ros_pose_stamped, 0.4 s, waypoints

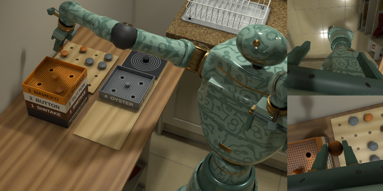R 287 -776 217, 11 -35 -93, -96 -29 0, 33. L 309 162 377, 0 0 -100, 0 -100 0, 110. Base. Camera 1183 330 1327, -57 -41 -71, -62 78 5
right_pose: {position: {x: 0.2868, y: -0.7759, z: 0.2169}, orientation: {x: 0.790, y: -0.585, z: 0.149, w: 0.109}}
right_gripper: {position: 0.0328}
left_pose: {position: {x: 0.3087, y: 0.1620, z: 0.3772}, orientation: {x: 1.000, y: 0.001, z: -0.001, w: 0.001}}
left_gripper: {position: 0.1100}
base: {forward: 0.0000, left: 0.0000, turn_left: 0.000}

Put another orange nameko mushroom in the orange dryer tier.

right_pose: {position: {x: 0.3461, y: -0.7533, z: 0.2386}, orientation: {x: 0.790, y: -0.585, z: 0.148, w: 0.108}}
right_gripper: {position: 0.0309}
left_pose: {position: {x: 0.3086, y: 0.1620, z: 0.3771}, orientation: {x: 1.000, y: 0.001, z: -0.001, w: 0.001}}
base: {forward: 0.0000, left: -0.0001, turn_left: 0.001}
